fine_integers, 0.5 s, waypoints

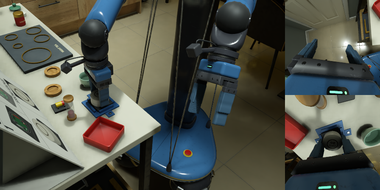R 475 -65 38, 0 0 -100, -45 -89 0, 57. L 503 287 174, 57 10 -82, -52 -73 -45, 94. Camera 991 401 632, -65 -39 -65, -53 85 3
47491,-6467,3827,30570,-7215,-47,5695,50346,28680,17371,-25601,9630,-7490,9400

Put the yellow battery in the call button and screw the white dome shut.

47507,-6466,3795,31391,1886,-20,7195,50349,28677,17378,-25600,9629,-7492,9400
